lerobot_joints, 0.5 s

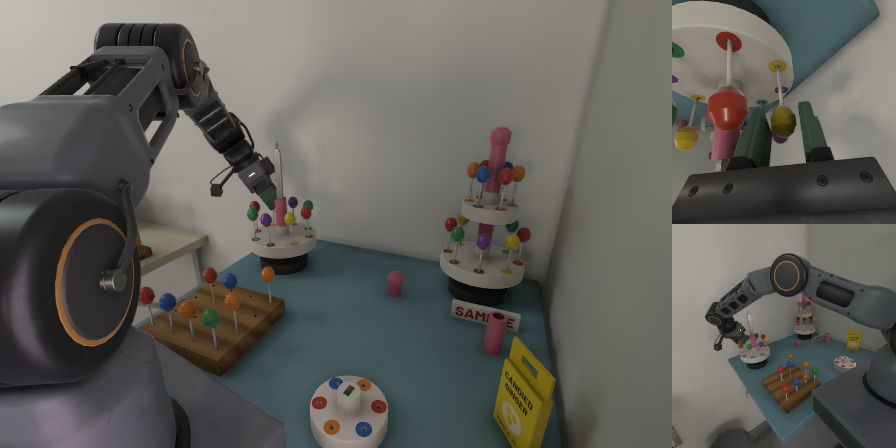R joints -38 58 57 -35 66 97, 603 300 141, 36 -39 -85, 70 71 -3, 31. Torso joints 513. Base. Camera 20 -264 385, 78 52 -36, 55 -84 -1
{"j1.pos": -38.1, "j2.pos": 58.1, "j3.pos": 57.2, "j4.pos": -35.0, "j5.pos": 66.3, "j6.pos": 96.9, "grip.pos": 33, "t1.pos": 513.5, "forward.pos": 0.0, "left.pos": 0.0, "turn_left.pos": 0.0}

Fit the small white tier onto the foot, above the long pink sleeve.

{"j1.pos": -39.2, "j2.pos": 46.8, "j3.pos": 65.3, "j4.pos": -28.8, "j5.pos": 67.8, "j6.pos": 92.2, "grip.pos": 47, "t1.pos": 513.5, "forward.pos": 0.0, "left.pos": 0.0, "turn_left.pos": 0.0}
